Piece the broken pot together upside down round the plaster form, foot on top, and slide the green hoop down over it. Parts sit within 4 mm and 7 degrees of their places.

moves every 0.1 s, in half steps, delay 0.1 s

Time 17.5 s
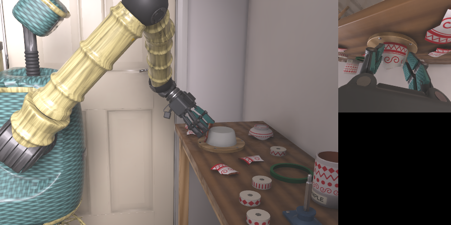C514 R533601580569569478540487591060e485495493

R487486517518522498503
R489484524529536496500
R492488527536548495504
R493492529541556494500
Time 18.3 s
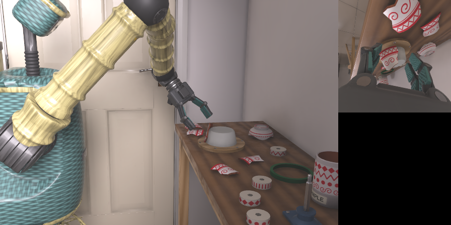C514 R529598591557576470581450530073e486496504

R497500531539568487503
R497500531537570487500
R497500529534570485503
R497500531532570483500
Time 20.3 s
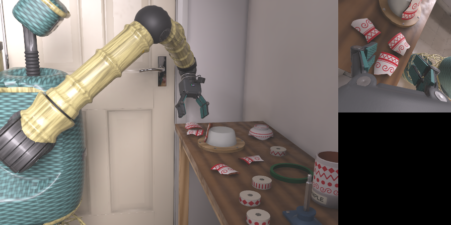C514 R526602624509583444404492473091e490514547

R499506508500522489500e515524506
R499502504500512494500e507512503
hold
R499500502500502500500
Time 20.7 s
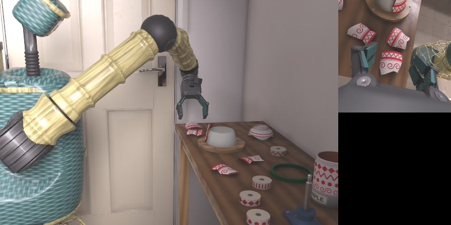C514 R525603626506582443401500489091e492517548

hold
hold
hold
R500510500501500498494
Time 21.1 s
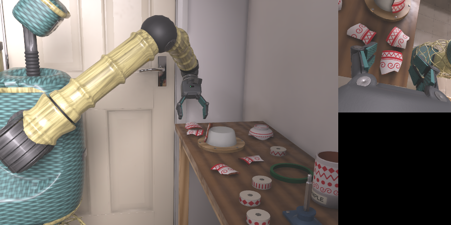C514 R525603626506582443401499489091e492517548

R500520500499500497489
R502526501
R502528501
R502522501
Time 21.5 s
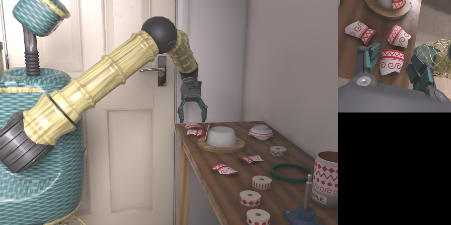C514 R526607626507582443401500489080e493519550

R500516500500500500474
hold
hold
hold
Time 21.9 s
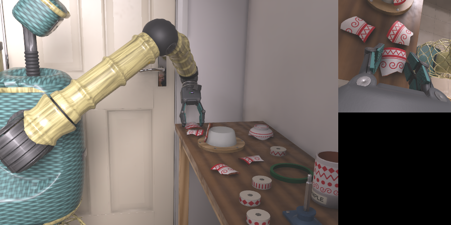C514 R525610627506582443401500489062e493520550

hold
R501498498
R501490496503500499500
R504470491504500500500
R506450483508500501500
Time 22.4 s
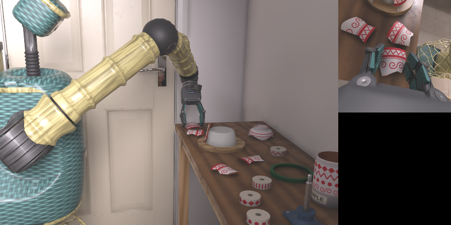C514 R526608626507582443401501489061e493518548

R511434466516502502500
R516426446526504504500
R524430421537504504500e483422365
R527438408545506505500e457404357
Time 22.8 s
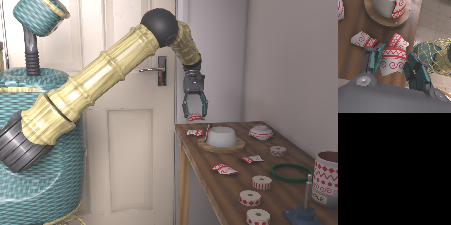C514 R529594617505590457400501491061e492506527

R525450407545506506500e469432347
R528464410545506506500
R532478412543506506500
R530480411543506506500
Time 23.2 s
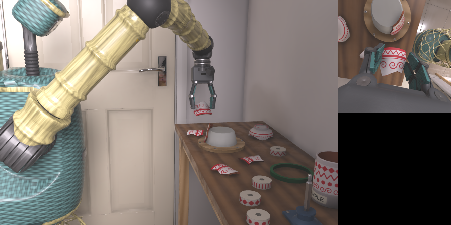C514 R535585597500599489400500495061e489498492

R527484412544506508500
R528492410544506508500
R531500409544506508500
R529508408544504508500
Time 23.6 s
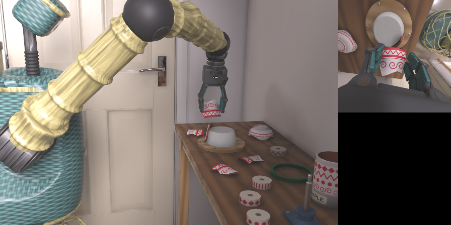C514 R542582578496598521400496499061e489508455

R530522406546504509500
R529534413543506510500e493612358
R524544426536504507500
R518544449526502506500
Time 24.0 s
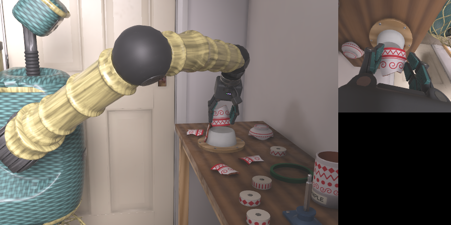C514 R548588558491585552401489500061e487530425

R508532473514502503500
R504520491506500502500
R501512498502500501500
R501506498
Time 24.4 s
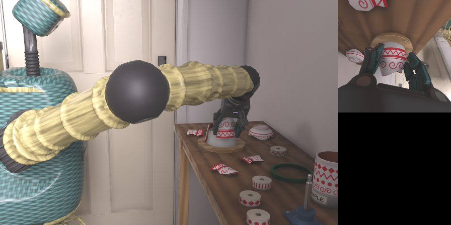C514 R550595552489579560401487500061e487538419

hold
hold
hold
hold
hold
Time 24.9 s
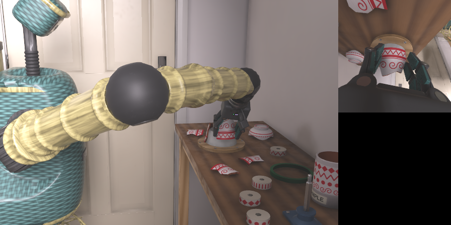C514 R550595552490579560401487500061e487538419

R500508504
R501518509
R502528516501500503500
R502530518500500504500
R500526517
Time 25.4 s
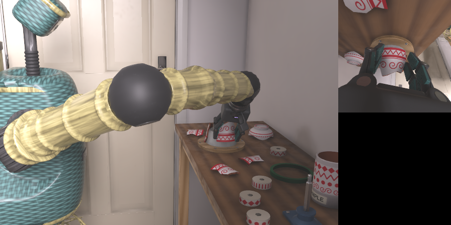C514 R551599554489579560401486500061e490539421

R498516516
R498512512
R499510508
R499506502
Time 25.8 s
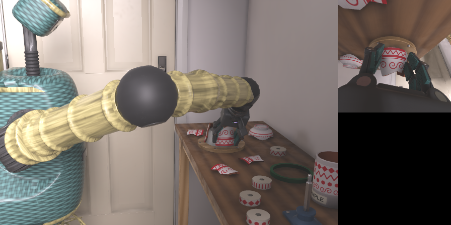C514 R551603557488579560401485500061e491540423

R499504502500500500514
hold
hold
hold
